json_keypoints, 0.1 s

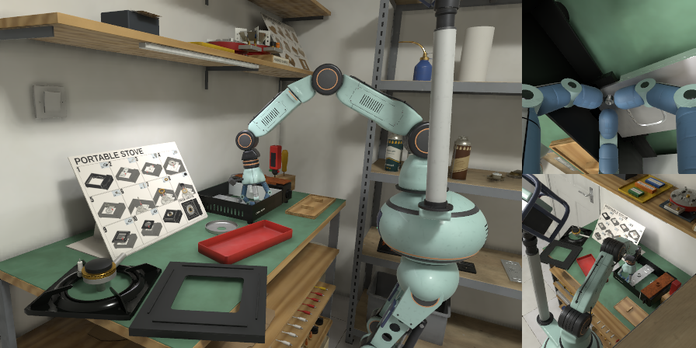R 511 173 37, -21 -1 -98, 49 -87 -10, 14, tips 0 -15 132, 13 7 131, -13 7 132. Base. Camera -72 1291 443, 45 -87 -22, -88 -46 4
{"arm": {"points": [536.4, 174.1, 154.3, 502.9, 187.8, 38.7, 519.4, 158.6, 35.3], "thumb": [0.0, -15.2, 132.3], "index": [12.7, 6.8, 131.4], "middle": [-13.2, 7.1, 132.1]}, "base": [0.0, 0.0, 0.000]}

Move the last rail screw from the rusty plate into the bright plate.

{"arm": {"points": [536.4, 174.0, 154.3, 502.4, 188.6, 38.8, 519.9, 157.6, 35.2], "thumb": [0.0, -15.9, 132.3], "index": [13.6, 7.4, 131.3], "middle": [-14.1, 7.8, 132.2]}, "base": [0.0, 0.2, 0.000]}
